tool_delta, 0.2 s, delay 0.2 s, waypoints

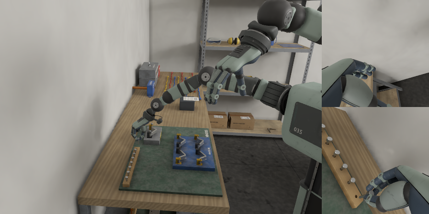R -104 658 1187, -1 100 -1, -98 -1 -18, 4, tips 13 31 104, 20 48 105, 5 48 105, -8 34 49. L 156 198 570, 0 100 0, 90 0 43, 81, tips 13 10 103, 18 -89 104, 3 -89 105, -11 -90 102. Base. Camera 1613, 1 38 93, 100 -2 0

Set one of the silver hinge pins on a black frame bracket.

R513414491501499499496t500508498i499496499m500495498r500500500 L500500500500500500500 B500500500
